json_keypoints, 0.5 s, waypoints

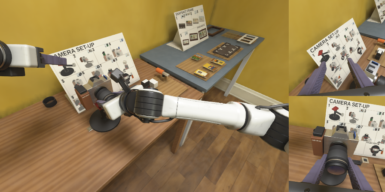R 514 165 184, 57 61 -55, 73 -68 0, 55. L 544 331 322, 83 1 -56, 1 -100 0, 61. Base. Head 3 44. Camera 153 5 555, 72 4 -69, 6 -100 0
{"right": {"points": [446.1, 91.3, 249.6, 487.2, 190.2, 183.9, 541.7, 139.0, 183.6]}, "left": {"points": [444.5, 330.4, 389.4, 544.4, 290.6, 322.4, 543.7, 371.5, 322.4]}, "base": [0.0, 0.0, 0.000], "head": [0.056, 0.763]}

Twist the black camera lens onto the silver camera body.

{"right": {"points": [459.8, 94.8, 249.2, 500.1, 195.6, 188.7, 547.3, 151.4, 181.4]}, "left": {"points": [444.3, 330.3, 390.2, 543.9, 290.1, 323.1, 543.5, 371.0, 322.7]}, "head": [0.054, 0.763]}
